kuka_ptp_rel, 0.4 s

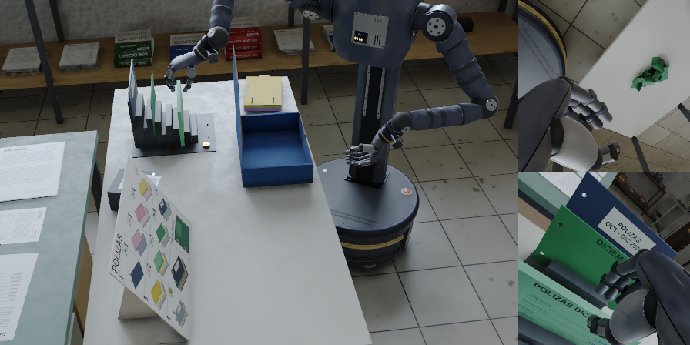R joints -37 132 12 98 65 -59 107, 570 -523 985, 11 -18 -98, 51 -83 21, 26, tips 15 27 125, 21 67 125, 4 67 125, -12 68 121, -28 70 109. L joints 8 42 -47 118 49 -52 157, 389 42 737, 33 -92 -21, 7 -20 98, 24, tips 15 -28 124, 21 -66 125, 4 -66 125, -12 -67 122, -28 -69 109. Torso joints 643. Base. Camera 2092 494 2046, -71 -34 -62, -42 91 -2

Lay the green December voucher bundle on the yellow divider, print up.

R: PTP_REL {A1 -0.57, A2 -0.02, A3 0.05, A4 -0.15, A5 -0.27, A6 0.07, A7 0.52}
R: GRIP(25.6)
L: PTP_REL {A1 0.03, A2 -0.04, A3 -0.01, A4 -0.02, A5 -0.03, A6 -0.05, A7 0.02}
L: GRIP(24.0)
